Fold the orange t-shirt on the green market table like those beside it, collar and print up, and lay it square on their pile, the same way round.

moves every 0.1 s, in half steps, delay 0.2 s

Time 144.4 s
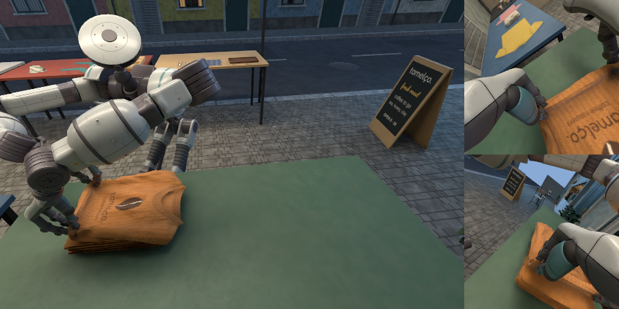C537 R366646406521598503597479515003t521541653i530564655m507564655e240598465 L370646355521598503597479514000t522459654i531438655m507438654e473556416

L493508501
R497502500
R500500500
hold
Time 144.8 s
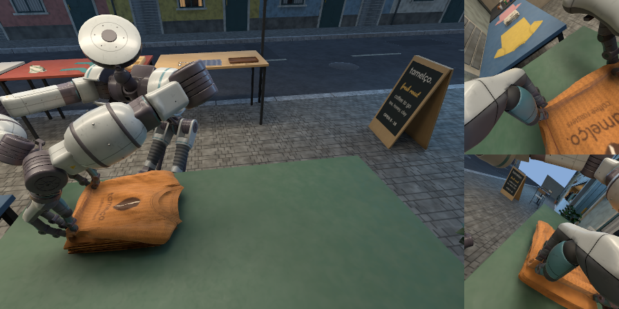C537 R364647406521598503597479515003t521541653i530564655m507564655e239599466 L368647355521598503597479514000t522459654i531438655m507438654e471556415

hold
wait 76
R497502500 L497502500
R496504498 L496504498
R494506500 L493506498
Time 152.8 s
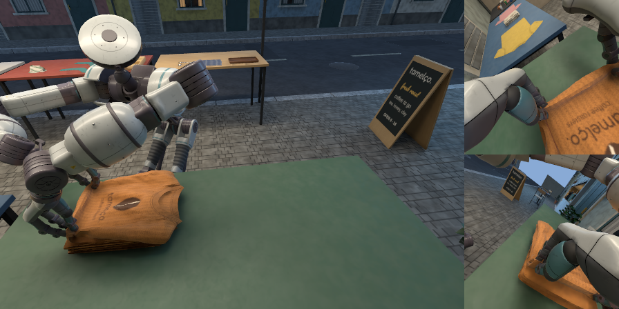C537 R364647406521598503597479515003t521541653i530564655m507564655e239599466 L369647355520598503597479514000t522459654i531438655m507438654e471556415

R494506500
L496504498
R497504500 L497504500
hold
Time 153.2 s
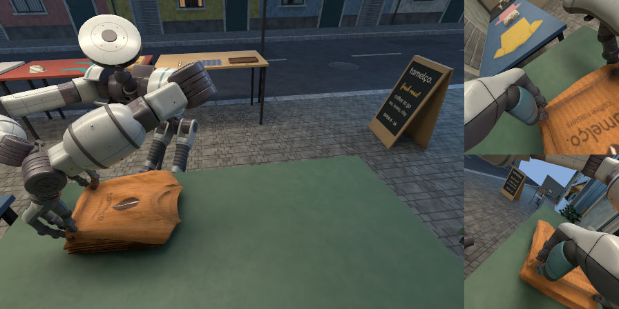C537 R363648405521598503597479515003t521541653i530564655m507564655e239600467 L368648354521598503597479514000t522459654i531438655m507438654e470556414

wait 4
Rt504534487 Lt504462485i498523490m500510495
Rt503523492i499487494m499496496 L499500499t502474491i498511495m499501498
R497500500t501501498i500509499m498513499 Lt501497497i500489500m499487500
Rt500486500i500522500m499523500 Lt500513499i501476501m499470502
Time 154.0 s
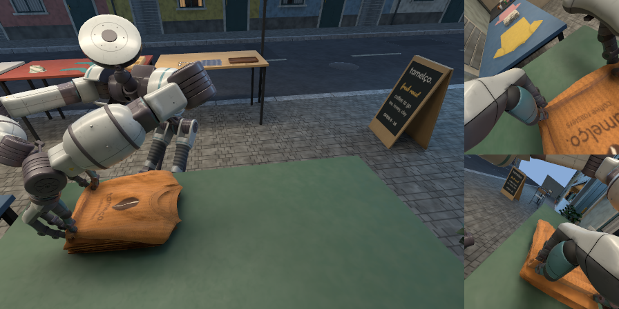C537 R363649405521598503597479515003t521541653i530564655m507564655e239600467 L367649355521598503597479514000t521459654i530438654m507439654e470557414

Rt500481501i500525499m500520500 Lt500519500i501476500m500474501
Rt500481501i500522499m500517500 Lt500521500i500477498m500483500
Rt500492500i500509499m500507500 Lt500509500i500490499
Rt500499500i500501500 Lt500501500i500497500
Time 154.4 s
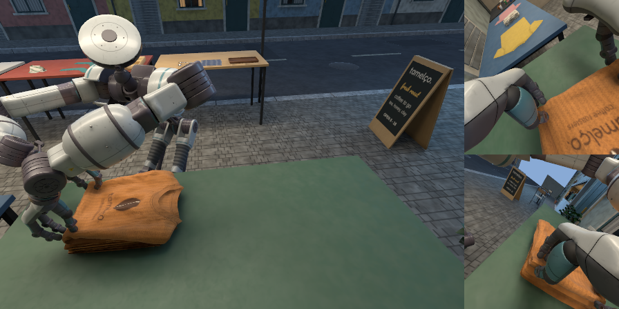C537 R362649405521598503597479515037t521529653i530586655m506586655e238600467 L367649354521598503597479514037t521471653i530415655m506411655e470557414

hold
hold
Rt500501500
L499500501
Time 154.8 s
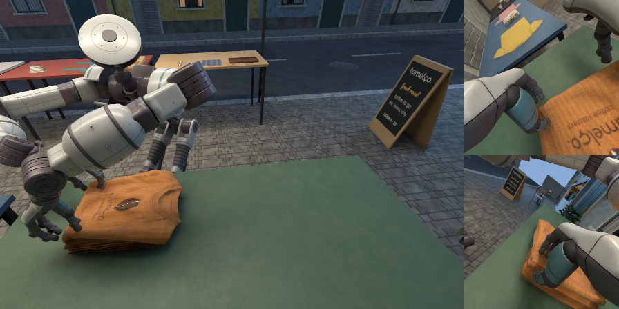C537 R362649405521598503597479515045t521525653i530590654m506591655e238600467 L367649354521598503597479514045t521475653i530409655m506409654e470557414

R499498499 L497498500
R497496500 L497496500
R497496500 L497496500
R497496500 L497496500
R497496500 L497494500
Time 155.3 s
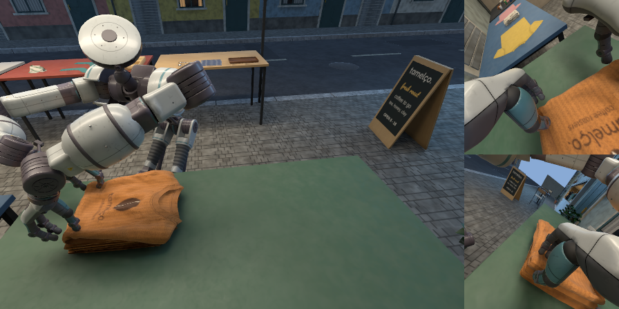C537 R362648405521598503597479515045t521525653i530590654m506591655e238600467 L367648354521598503597479514045t521475653i530409655m506409654e470556414

R497494500 L497494500
R499492501 L497492500
R500490500 L499490499
R500488500 L500488500
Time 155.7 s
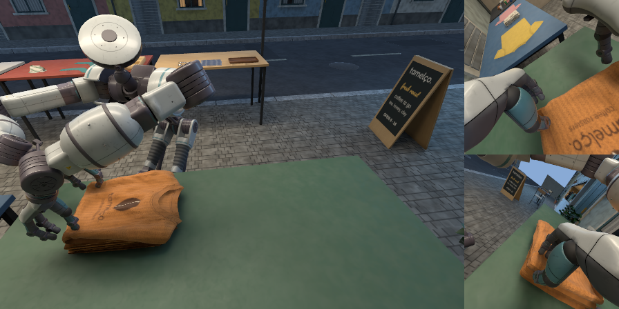C537 R361647405521598503597479515045t521525653i530590654m506591655e238599467 L366647354521598503597479514045t521475653i530409655m506409654e469556414

R500486500 L500484500
R500480500 L500480500
R500472500 L503472500
R503462500 L504464502
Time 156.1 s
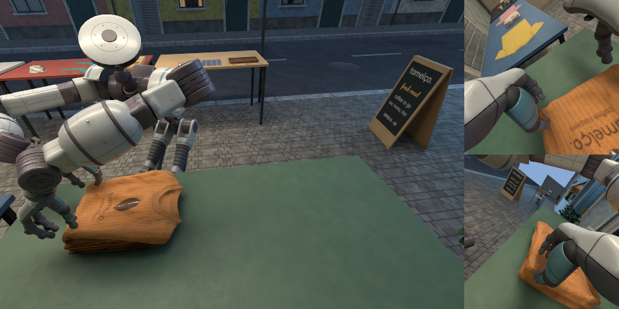C537 R361644405521598503597479515045t521525653i530590654m506591655e238598467 L366644354520598503597479514045t521475653i530409655m506409654e470555415

R510454502 L510454502
R515448502 L513448502
R518446502e513464491 L518446502
R518450502 L518450502
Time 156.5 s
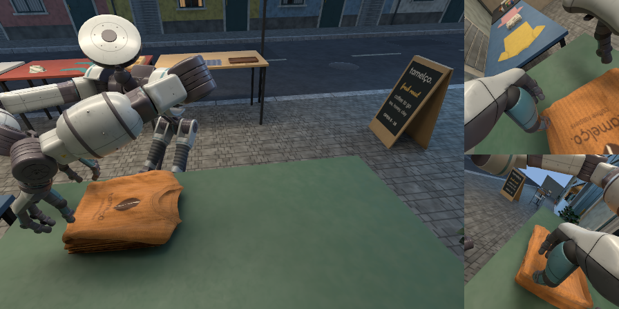C537 R363635406521598503597479515045t521525653i530590654m506591655e239593467 L368635355520598503597479514045t521475653i530409655m506409654e472552417

R513468502 L513466502
hold
hold
hold
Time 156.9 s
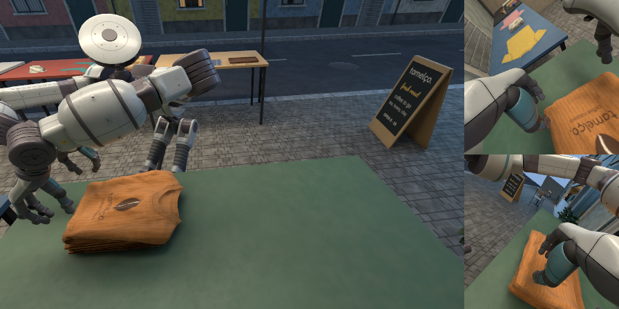C537 R366628406520598502597479515045t521525653i530590654m506591655e241589466 L370628355520598503597480514045t521475653i530409655m506409654e474550419

hold
R508498506t500497500i500504500m500503500 L510500499t500503500i500497500m500497500
R517498509500500503500t500493500i500507500m500507500 L517500495t500506500i500494500m500494500
R524500514498500504500t500490500i500510500m500510500 L527500491500498503500t500510500i500491500m500491500
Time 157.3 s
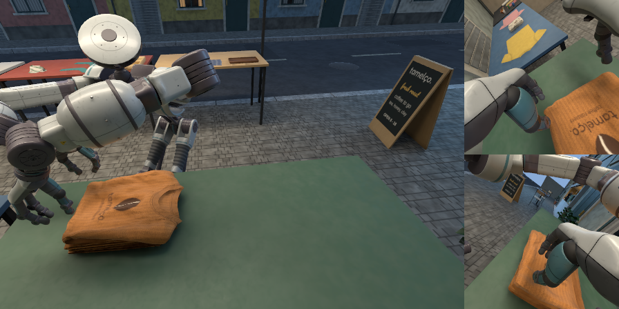C537 R366628406521598503597479514046t521525653i530591654m506591655e241589466 L371628355521598503597479514046t521475653i530409655m506408654e474550419

R526500514500500506500t500488500i500511500m500511500 L529500490t500511500i500489500m500489500
R529500517500502506500t500488500i500511500m500511500 L534500490500496503500t500512500i500489500m500489500
R532500520500500506500i500508500m500508500 L536500489t500509500i500491500m500491500
R536500524498500507500 L542500486498498504500m500495500
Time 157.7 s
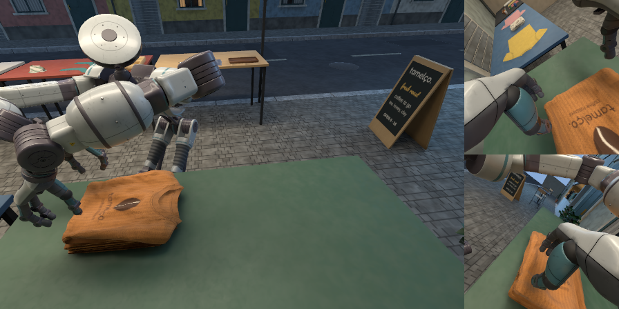C537 R371628409517599502597483514071t521512653i530604655m506604655e243585464 L376628353519598503597481516070t521487653i530396655m506396654e479551421

R540500526498500507500 L543500485498498504500
R543498526500502508500 L547500484498496504500
R544500527500502508500 L550500484498496504500
R546500529500500508500 L552500482498496504500
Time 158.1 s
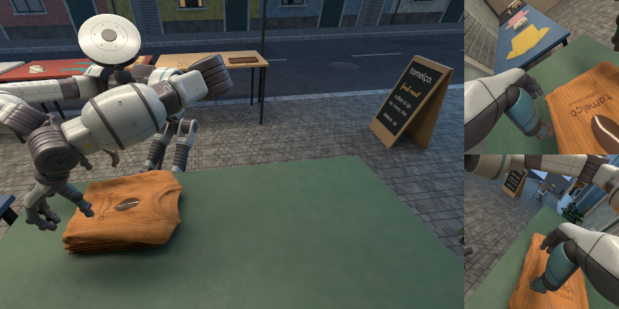C537 R378628414512599501598488514080t521508653i530608655m506608655e248580461 L385629350516599503597483518080t521492653i530391655m506392654e485554423

R548500532500500508500 L554502482498496504500
R548500532498500510500 L555500480498496504500
R548500532498502510500 L557502480498496504500
R550500533500500508500 L557502480498494507500
